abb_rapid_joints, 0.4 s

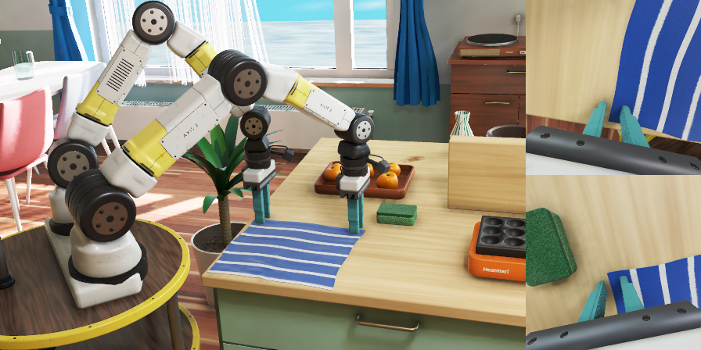R joints -5 51 -5 77 -8 54 54, 706 -138 13, -2 -2 -100, -73 -68 3, 27. L joints -7 34 7 115 -21 35 -16, 532 51 13, -1 -2 -100, -73 -68 2, 27. Camera -136 -1561 812, 36 86 -36, 91 -41 -8
T_ROB_R: MoveAbsJ [-5.3,50.9,-4.6,76.7,-8.2,54.1,54.3], vmax, fine, tool0;
T_ROB_R: g_MoveTo 26.8;
T_ROB_L: MoveAbsJ [-7.5,34.3,7.0,115.0,-20.9,35.3,-16.0], vmax, fine, tool0;
T_ROB_L: g_MoveTo 27.0;

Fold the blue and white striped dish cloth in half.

T_ROB_R: MoveAbsJ [-5.1,50.8,-4.6,77.3,-8.2,53.4,54.3], vmax, fine, tool0;
T_ROB_R: g_MoveTo 13.8;
T_ROB_L: MoveAbsJ [-7.5,34.6,7.0,115.1,-21.0,35.0,-16.2], vmax, fine, tool0;
T_ROB_L: g_MoveTo 13.5;
